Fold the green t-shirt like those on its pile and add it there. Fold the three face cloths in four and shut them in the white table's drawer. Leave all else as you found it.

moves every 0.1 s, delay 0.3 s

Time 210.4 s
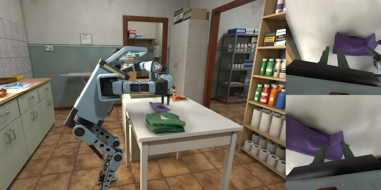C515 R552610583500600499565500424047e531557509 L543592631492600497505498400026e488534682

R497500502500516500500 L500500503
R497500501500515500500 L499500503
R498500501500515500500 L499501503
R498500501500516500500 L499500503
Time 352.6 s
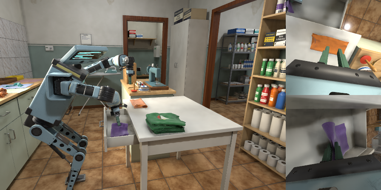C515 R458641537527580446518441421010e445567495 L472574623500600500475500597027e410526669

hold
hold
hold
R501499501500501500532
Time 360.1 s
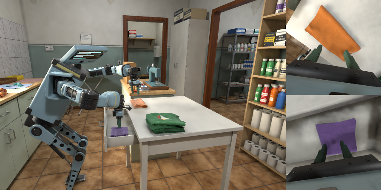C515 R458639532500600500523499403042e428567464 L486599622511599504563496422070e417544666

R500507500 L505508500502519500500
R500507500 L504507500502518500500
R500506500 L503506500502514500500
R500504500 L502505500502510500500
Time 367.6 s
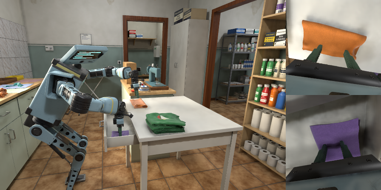C515 R462645516500600499523499403042e419568456 L489605623513599503523500403070e418549665

R501469500 L501510502
R500470502500500499500 L501510502
R501470504500500498500 L501509502
R501471506500500498500 L501509502
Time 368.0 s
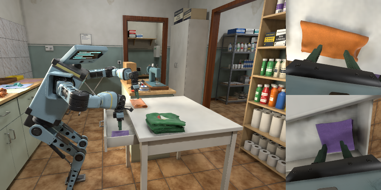C515 R462632516500600501523501403042e417564454 L489609623514599503522500402070e418551666

R501471510501500498500e504490503 L501510502
R500472513501500498500e507489506 L501510502
R500472516500500498500 L500510502
R500472518500500497500 L500510501
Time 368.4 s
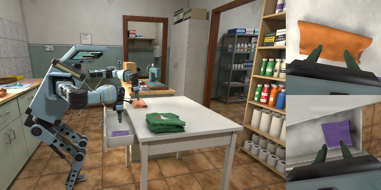C515 R462618519503600501522501403042e418561454 L490613624514599503522500402070e418553666

R500474520 L501510501
R500479517501500498500 L501508500
R500486513 L501506500
R500493507 L500503500
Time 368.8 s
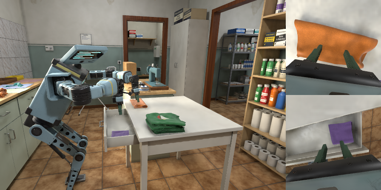C515 R462606527507600502523500403042e422557458 L490617625514599503522500402070e418555666

hold
hold
R500500499 L501503500
L502505499500499501500
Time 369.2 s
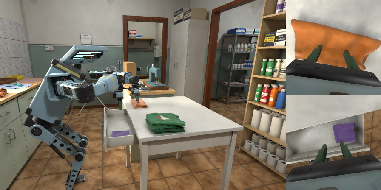C515 R462602530508600503523501403042e424556460 L490619625514599503522500402070e418556666

hold
L500501499500500500500
L500500500
hold
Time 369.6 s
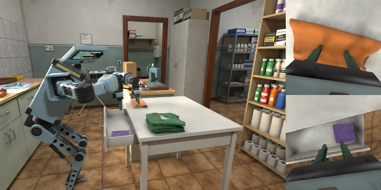C515 R462602530508600503523501403042e424556460 L490621624513599503523500403070e419557665

hold
L500502500
L500503500
L501504500
L501504500500500500497
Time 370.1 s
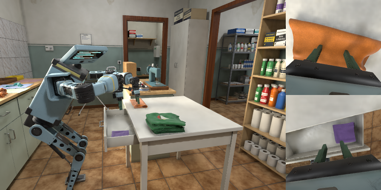C515 R462602530508600503523501403042e424556460 L491621624513599503523500403070e419557665

L500505500500500500490
hold
L500504501500500500509
hold
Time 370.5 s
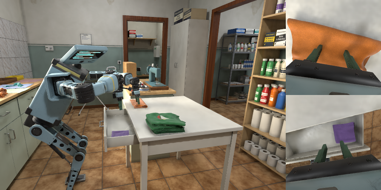C515 R462602530508600503523501403042e424556460 L491622624514599503523500403062e419558664

hold
hold
hold
L500504500500500501497
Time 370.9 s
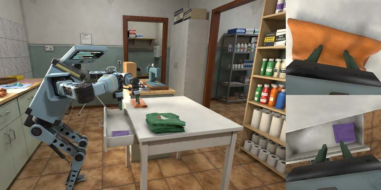C515 R462602530508600503523501403042e424556460 L491622624514599503523500403069e419558665

hold
L500505500500500500497
hold
L500504501500500500497
hold
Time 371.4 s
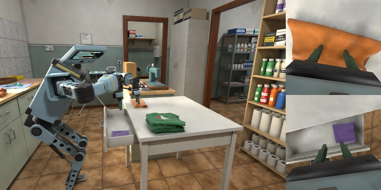C515 R462602530508600503523501403042e424556460 L491622624513599503523500403064e419558664

L500505501500500500497
hold
L500505500500500501497
hold
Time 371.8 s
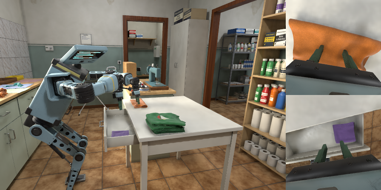C515 R462602530508600503523501403042e424556460 L491622624514599503523500403059e419558664

L499504500500500500497
hold
L500505501500500500497
hold
